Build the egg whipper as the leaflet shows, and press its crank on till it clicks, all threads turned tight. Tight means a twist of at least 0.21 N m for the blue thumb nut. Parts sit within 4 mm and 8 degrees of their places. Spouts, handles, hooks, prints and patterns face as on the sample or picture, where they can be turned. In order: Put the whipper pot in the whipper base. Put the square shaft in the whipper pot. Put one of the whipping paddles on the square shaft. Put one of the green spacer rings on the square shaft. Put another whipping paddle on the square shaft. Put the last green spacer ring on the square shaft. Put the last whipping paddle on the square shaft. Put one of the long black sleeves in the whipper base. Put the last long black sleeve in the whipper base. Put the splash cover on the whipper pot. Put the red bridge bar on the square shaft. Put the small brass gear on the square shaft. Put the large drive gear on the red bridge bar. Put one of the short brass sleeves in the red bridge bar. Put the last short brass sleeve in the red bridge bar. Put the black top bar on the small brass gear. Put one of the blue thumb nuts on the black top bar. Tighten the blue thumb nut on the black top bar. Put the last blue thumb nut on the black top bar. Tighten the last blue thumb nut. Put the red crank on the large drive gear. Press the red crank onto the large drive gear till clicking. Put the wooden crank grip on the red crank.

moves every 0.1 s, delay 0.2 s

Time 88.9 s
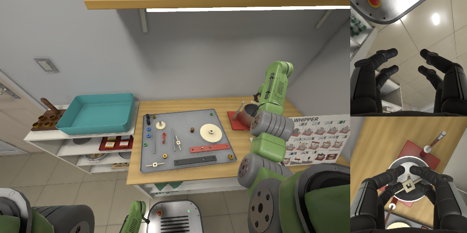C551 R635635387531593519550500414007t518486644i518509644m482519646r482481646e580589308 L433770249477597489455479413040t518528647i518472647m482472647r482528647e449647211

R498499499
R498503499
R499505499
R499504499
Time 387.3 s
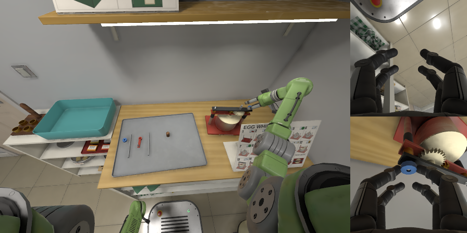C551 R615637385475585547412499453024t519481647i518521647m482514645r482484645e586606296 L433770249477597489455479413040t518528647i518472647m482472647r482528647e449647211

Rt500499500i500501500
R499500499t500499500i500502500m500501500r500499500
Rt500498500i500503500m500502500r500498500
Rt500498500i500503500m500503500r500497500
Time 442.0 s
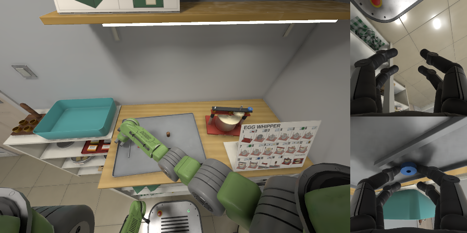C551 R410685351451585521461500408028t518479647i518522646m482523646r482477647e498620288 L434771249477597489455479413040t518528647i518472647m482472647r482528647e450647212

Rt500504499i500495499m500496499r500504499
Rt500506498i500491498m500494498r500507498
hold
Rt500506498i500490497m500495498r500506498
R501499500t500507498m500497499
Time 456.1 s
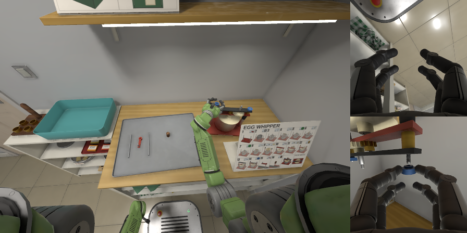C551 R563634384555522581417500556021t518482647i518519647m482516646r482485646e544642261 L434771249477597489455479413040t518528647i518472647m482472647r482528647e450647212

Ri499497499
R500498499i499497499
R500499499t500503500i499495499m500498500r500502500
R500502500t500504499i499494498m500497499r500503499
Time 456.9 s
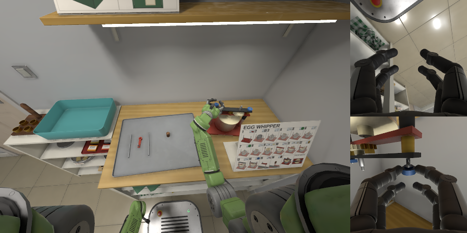C551 R563636385555522581417500556018t518483646i518517646m482515645r482486645e544643261 L434771249477597489455479413040t518528647i518472647m482472647r482528647e450647212

hold
Rm500503501
hold
Rr500499500
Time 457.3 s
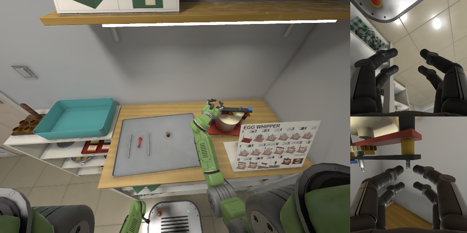C551 R563636385555522581417500556019t518482647i518517646m482518647r482483647e544643261 L434771249477597489455479413040t518528647i518472647m482472647r482528647e450647212

hold
hold
hold
hold
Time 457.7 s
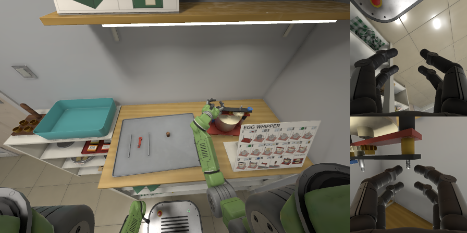C551 R563636385555522581417500556020t518482647i518518646m482519647r482482647e544643261 L434771249477597489455479413040t518528647i518472647m482472647r482528647e450647212

hold
R498490499497500498500t500497500i500503500m500503500r500497500
R494483501494499494500t500491500i500509500m500508500r500492500
R482488508485498487500t500486500i500514500m500513500r500486500
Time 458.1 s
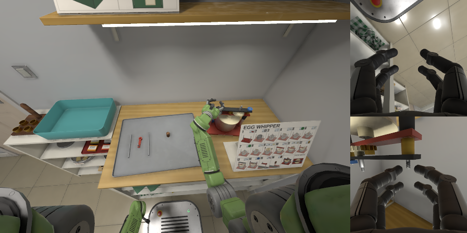C551 R563636385555522581417500556020t518482647i518518646m482519647r482482647e544642262 L434771249477597489455479413040t518528647i518472647m482472647r482528647e450647212

R471501513477497480500t500483500i500517500m500517500r500483500
R469508513472495477500t500483500i500518500m500519500r500481500
R476513510470494476500t500482500i500519500m500519500r500481500
R484515507469493476500t500484500i500518500m500517500r500483500
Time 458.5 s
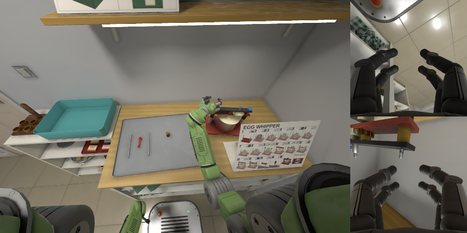C551 R554633388558529576419531550051t518466647i518533647m482533647r482467647e539638272 L433771249477597489455479413040t518528647i518472647m482472647r482528647e450647212

R488515505469492477500i500512500
R492515503468491479500r500494499
R493515502468491479500
R495515502468490480500
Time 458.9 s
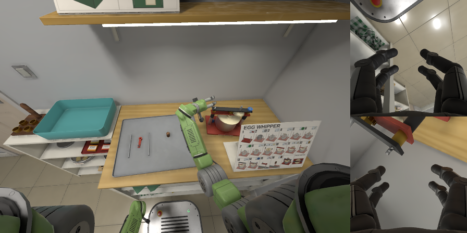C551 R548640391562540567434573518088t518448647i518552647m482551647r482449647e534633280 L434771249477597489455479413040t518528647i518472647m482472647r482528647e450647212

R496515502467489481500
R498515501467488482500
R498515501467487483500
R499516501467487484500
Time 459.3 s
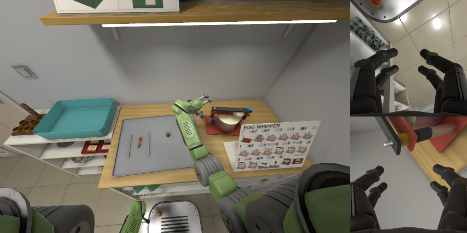C551 R546647392566550555458586471090t518447647i518553647m482552647r482447646e531628287 L434771249477597489455479413040t518528647i518472647m482472647r482528647e450647212

R499516500467486484500
R500519500466485485500
R500520500466485487500
R500523500466485489500e494487521
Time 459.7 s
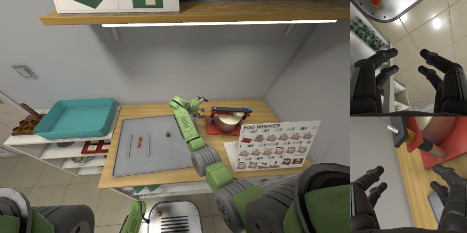C551 R545655392570557542488568428090t518447647i518553647m482552647r482447646e528623294 L434771249477597489455479413040t518528647i518472647m482472647r482528647e450647212

R500525500467485489500e494486522
R500528500470486491500e493485523
R500529500474488494500
R500526499481491496500
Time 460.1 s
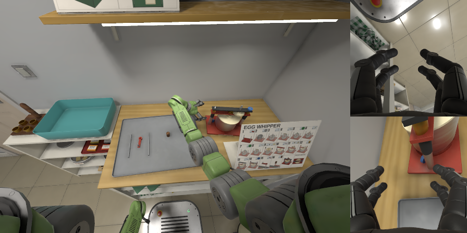C551 R545664392573562528515526405090t518447647i518553647m482552647r482447646e526616303 L434770249477597489455479413040t518528647i518472647m482472647r482528647e450647211

R500518499488494498500
R500510499
R501502499499499500500
R501500499
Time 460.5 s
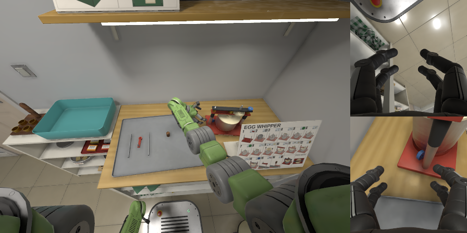C551 R545674392574564521527500404090t518447647i518553647m482552647r482447646e524611309 L434770249477597489455479413040t518528647i518472647m482472647r482528647e450647210

hold
hold
hold
R500498499 L500501500
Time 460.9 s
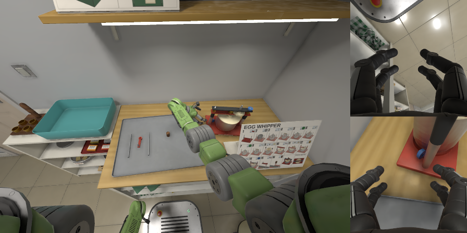C551 R545674392574564521527500404090t518447647i518553647m482552647r482447646e524611309 L434770249477597489455479413040t518528647i518472647m482472647r482528647e450647211

Re500501500 L500503500
Re500506499 L500505499
Re501510498 L501508499e499508501
Re501512498 L501510499e499511501
Re501513498 L500512500e500513501
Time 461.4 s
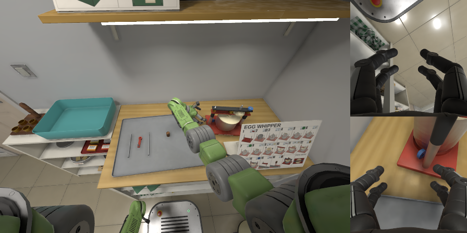C551 R545673392574564521527500404090t518447647i518553647m482552647r482447646e524612308 L434771249477597489455479413040t518528647i518472647m482472647r482528647e450648211

Re501515498 L500515499e500515500
Re501516498 L500517499e500518500
R501498499e501517499 L500518499e500519499
Re501518499 L500519499e500520499
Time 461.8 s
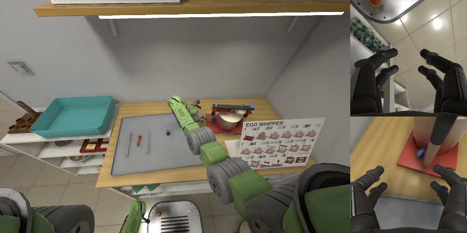C551 R545667392574564521527500404090t518447647i518553647m482552647r482447646e525613307 L434771249477597489455479413040t518528647i518472647m482472647r482528647e450648212

Re500518499 L501520499e500521500
Re500517500 L501522500e499522501
Re500517500 L500522500e500523501
Re500517501 L500523500e500523501
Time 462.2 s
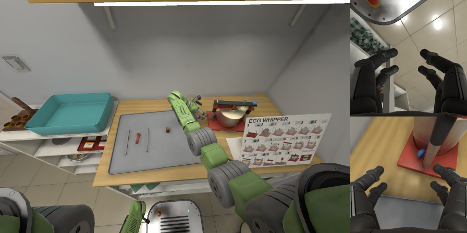C551 R545659392574564521527500404090t518447647i518553647m482552647r482447646e525612306 L434771249477597489455479413040t518528647i518472647m482472647r482528647e450649212

Re500517501 L500523499e500522501
Re499516502 L500522499e500522501
Re499515502 L500522500e500522501
Re499515502 L500521500e500522500
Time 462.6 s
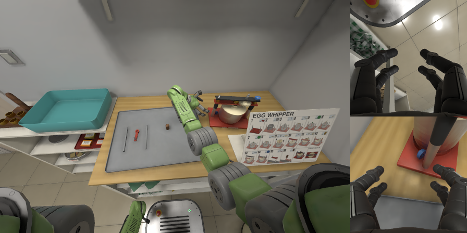C551 R545649392574564521527500404090t518447647i518553647m482552647r482447646e525610306 L434771249477597489455479413040t518528647i518472647m482472647r482528647e450649212

Re499514502 L501520500e500521499
Re499514503 L501519500e500521498
R500500499e499512503 L500517500e500519498
Re499510503 L500515499e500517499
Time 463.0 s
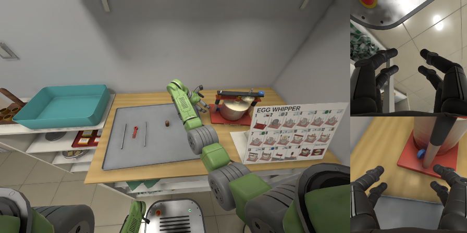C551 R545640392574564521527500404090t518447647i518553647m482552647r482447646e525608306 L434771249477597489455479413040t518528647i518472647m482472647r482528647e450648212

Re499508502 L500513499e500514500
Re500507502 L500512499e500512501
Re500506502 L500509500e500509501
L500507500e500507501
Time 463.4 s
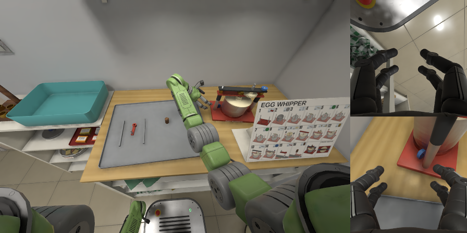C551 R545633392574564521527500404090t518447647i518553647m482552647r482447646e525605307 L434771249477597489455479413040t518528647i518472647m482472647r482528647e450648211

R501501499 L500504500e500505501
hold
hold
hold
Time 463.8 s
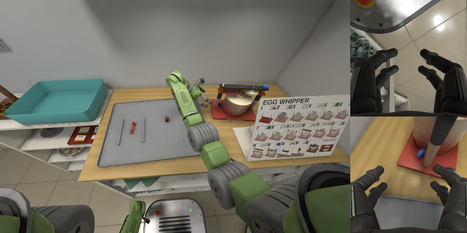C551 R545631392574564521527500404090t518447647i518553647m482552647r482447646e525604307 L434771249477597489455479413040t518528647i518472647m482472647r482528647e450647211

R502498497498501498500t500495500i500505500m500505500r500495501
R503496495496502496500t500490500i500510500m500511500r500490501
R505495493494503494500r500491500
R507494491493504492500
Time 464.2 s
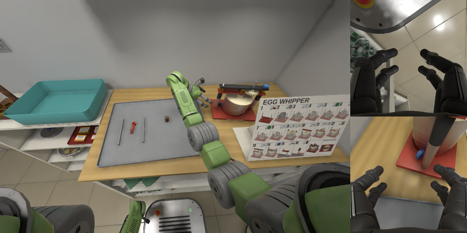C551 R546630391576563518526497403098t518443647i518557647m482557647r482442647e524603308 L434771249477597489455479413040t518528647i518472647m482472647r482528647e450647211

R508493490492505490500
R508493489491505489500
R509492488489505489500
R510491488489506488500
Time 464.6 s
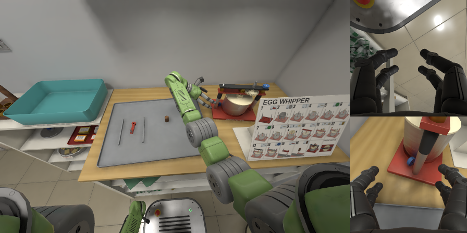C551 R549628387584553507518483403109t518437647i518562647m482563647r482437647e523599311 L434771249477597489455479413040t518528647i518472647m482472647r482528647e450647211

R511491488489506488500 L501500499
R511491487489506488500
R511492486489506488500e499492509
R511492488490506488500e500497508
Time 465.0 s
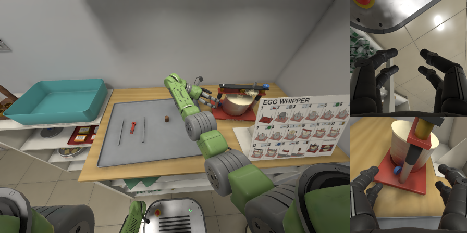C551 R554624382592538492506465407109t518437647i518562647m482563647r482437647e522594315 L434771249477597489455479413040t518528647i518472647m482472647r482528647e450647211

R514495492493504492500e504505504 L500500500e500500501
R517498497e508509500
R517500498500500500500e509509497
R514502498
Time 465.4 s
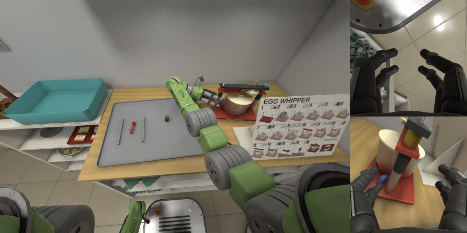C551 R559621379595526483496456410109t518437647i518562647m482563647r482437647e524595316 L434771249477597489455479413040t518528647i518472647m482472647r482528647e450647211

R509500499
R506501499
R503500499
hold
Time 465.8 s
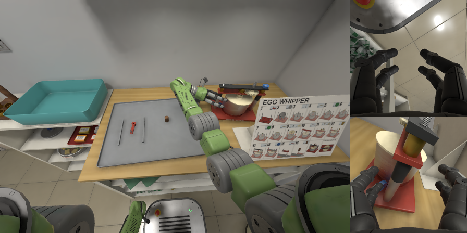C551 R563622379595526484497456410109t518437647i518562647m482563647r482437647e526598316 L434771249477597489455479413040t518528647i518472647m482472647r482528647e450647212

R501499499
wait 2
R503500498e501499500
R506501496e503501498 Le500499501
R509502495
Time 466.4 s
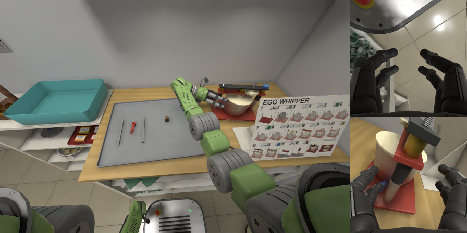C551 R564622379595526484497456410109t518437647i518562647m482563647r482437647e526598315 L434771249477597489455479413040t518528647i518472647m482472647r482528647e450647212

R509502494
R508502495
R505503496
R503503498
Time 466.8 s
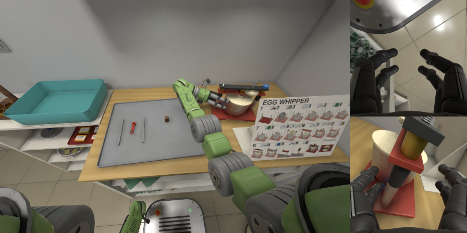C551 R567623377595526484497456410109t518437647i518562647m482563647r482437647e528601313 L434771249477597489455479413040t518528647i518472647m482472647r482528647e450647212

R501502499
R501502499
Rr500499500
hold
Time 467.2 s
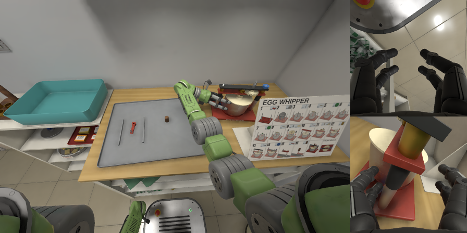C551 R568624377595526484497456410109t518437647i518562647m482563647r482438647e529602313 L434771249477597489455479413040t518528647i518472647m482472647r482528647e450647212

Rr500498500
hold
hold
Rr500497500
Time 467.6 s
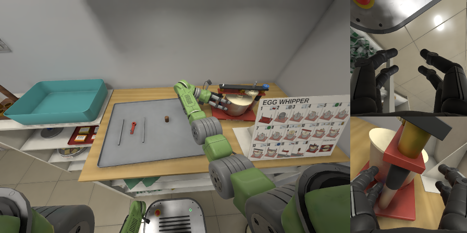C551 R568625377595526484497457410109t518437647i518562647m482563647r482439647e529602313 L434771249477597489455479413040t518528647i518472647m482472647r482528647e450647212

R501501500r500497500
R502500501r500496499
R503500502
R504500503
R504501503r500496499
R503501503
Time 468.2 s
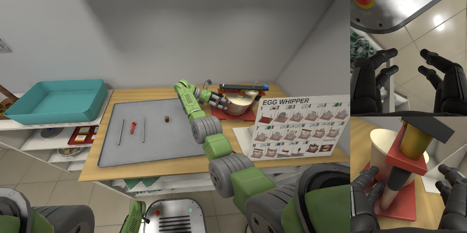C551 R569624378595526484497456410109t518437647i518562647m482563647r482438647e529601314 L434771249477597489455479413040t518528647i518472647m482472647r482528647e450647212

R503500502r500497499
R503500503
R502500503
R497500502
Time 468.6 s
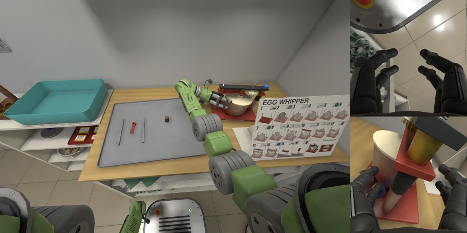C551 R570624380595526484497456410109t518437647i518562647m482563647r482436647e529599316 L434771249477597489455479413040t518528647i518472647m482472647r482528647e450647212

R490500501
R483500500r500500499
R480500500
R484500500r500501500
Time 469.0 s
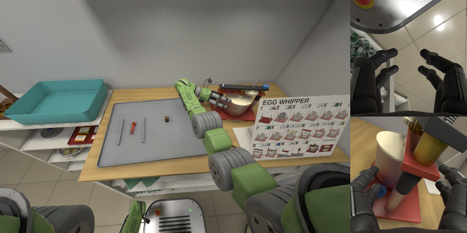C551 R567625381595526484497456410109t518437647i518562647m482563647r482435646e527596318 L434771249477597489455479413040t518528647i518472647m482472647r482528647e450647212

R490499500r500501501e494496504
R496499499e497500501
Rr500501501e499500500
hold
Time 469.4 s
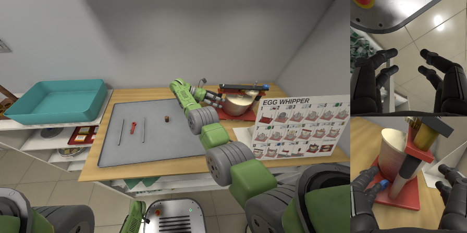C551 R561624381595526484497456410109t518437647i518562647m482563647r482436646e524594319 L434771249477597489455479413040t518528647i518472647m482472647r482528647e450647211

hold
R500499495
R501499491
R503500490
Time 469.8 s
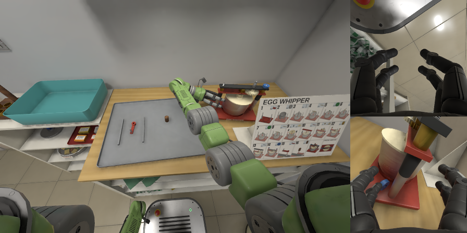C551 R561624381595526484497456410109t518437647i518562647m482563647r482436647e524594318 L434771249477597489455479413040t518528647i518472647m482472647r482528647e450647211

R504501491
R504503493
R504504495
R504503498
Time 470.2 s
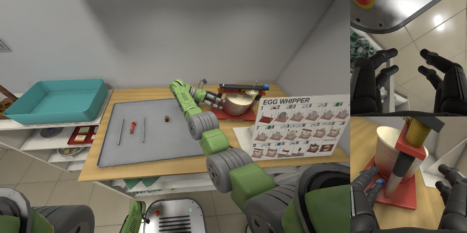C551 R562625378595526484497456410109t518437647i518562647m482563647r482437647e525599315 L434771249477597489455479413040t518528647i518472647m482472647r482528647e450647211

R503502500
R504500502
R505498503
R505498504
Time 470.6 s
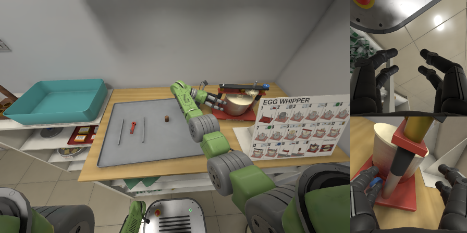C551 R563626378595526484497456410109t518437647i518562647m482563647r482437647e526599315 L434771249477597489455479413040t518528647i518472647m482472647r482528647e450647211

R505498505
R505499505
R503499504
R496497502
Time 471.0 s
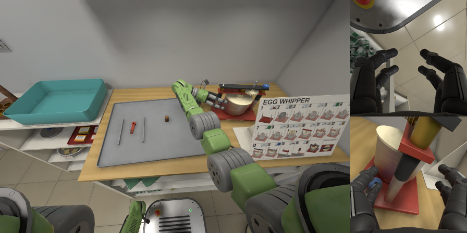C551 R565625380595526484497456410109t518437647i518562647m482563647r482437647e527597317 L434771249477597489455479413040t518528647i518472647m482472647r482528647e450647211

R490495501
R488494501
R489495500
hold
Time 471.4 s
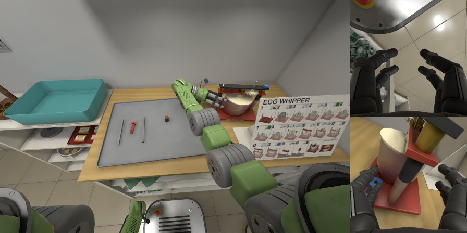C551 R563624381595526484497456410109t518437647i518562647m482563647r482437647e525593319 L434771249477597489455479413040t518528647i518472647m482472647r482528647e450647211

hold
hold
R501499499
hold
